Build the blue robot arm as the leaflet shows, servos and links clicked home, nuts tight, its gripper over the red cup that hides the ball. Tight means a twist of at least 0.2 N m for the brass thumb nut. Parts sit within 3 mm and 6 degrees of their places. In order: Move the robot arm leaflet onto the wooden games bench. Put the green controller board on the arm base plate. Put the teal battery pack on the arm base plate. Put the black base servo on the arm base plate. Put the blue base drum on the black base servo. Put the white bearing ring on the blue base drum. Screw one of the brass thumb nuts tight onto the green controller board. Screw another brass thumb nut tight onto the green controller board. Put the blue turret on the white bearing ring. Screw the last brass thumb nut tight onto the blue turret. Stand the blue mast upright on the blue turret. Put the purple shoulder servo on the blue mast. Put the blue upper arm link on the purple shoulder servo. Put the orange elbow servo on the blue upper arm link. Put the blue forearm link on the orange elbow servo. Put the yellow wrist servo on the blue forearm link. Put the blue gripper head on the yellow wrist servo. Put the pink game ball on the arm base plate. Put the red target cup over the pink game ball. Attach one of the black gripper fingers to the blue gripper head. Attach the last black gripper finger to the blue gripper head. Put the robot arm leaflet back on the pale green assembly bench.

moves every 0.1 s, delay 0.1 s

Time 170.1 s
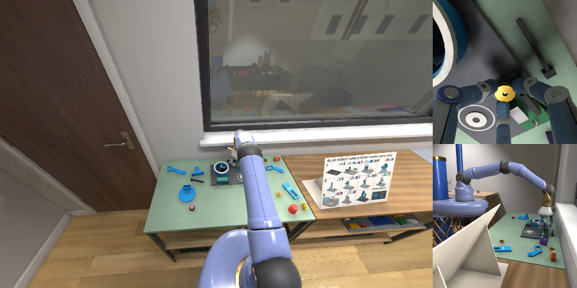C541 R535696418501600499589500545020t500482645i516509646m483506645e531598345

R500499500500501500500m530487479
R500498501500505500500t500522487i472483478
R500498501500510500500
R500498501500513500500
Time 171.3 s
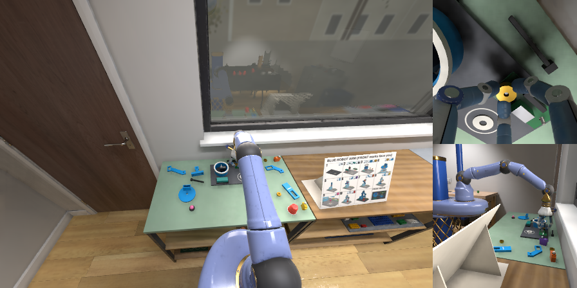C541 R535696418501600499595499533017t500485644i517509645m486507644e529598345

R501498502501508500500
R501498503501509501500
R501498503500507501500
hold
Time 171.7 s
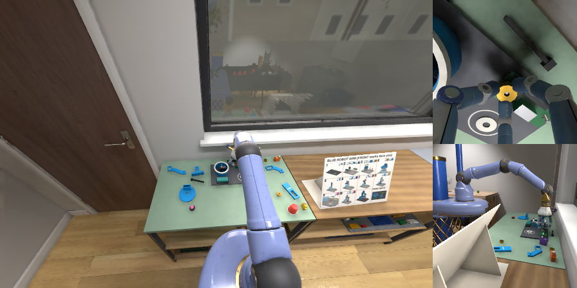C541 R535696418501600502597498525018t500485644i518508645m487508644e529596345

hold
R500500501500500500500
hold
hold
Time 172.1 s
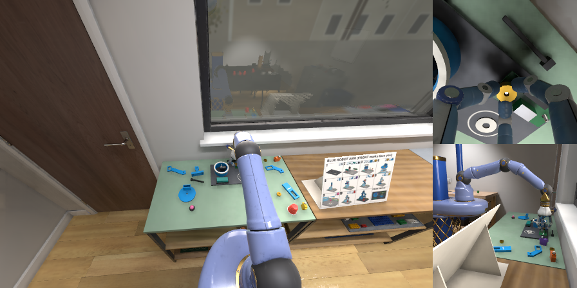C541 R535696418502600503597497526017t500485644i518508645m487508644e528595344

hold
R500500500500500500500
hold
hold
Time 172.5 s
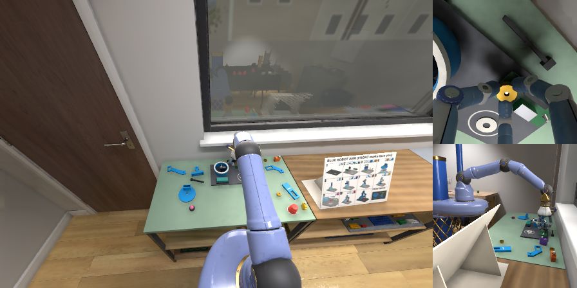C541 R535696417502600503597497525017t500485644i518508645m487508644e528595344

hold
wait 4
R500499502498496501500t500519489i472485481m525487483
R501498504497491501500t500509495i486493493m512494493
R501498503499492501500t500499500i500499500m501500500
